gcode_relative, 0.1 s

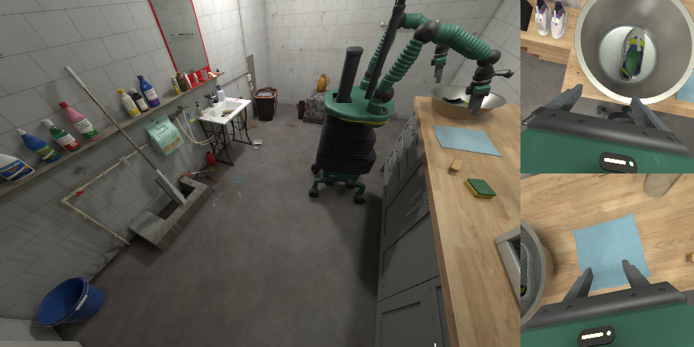R 504 -280 1088, 32 -7 -94, -21 -98 0, 65. L 485 170 1107, 33 -8 -94, -24 -97 0, 106. Base. Camera -367 -1477 1648, -24 66 -71, 96 25 -9

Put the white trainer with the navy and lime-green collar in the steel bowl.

M2
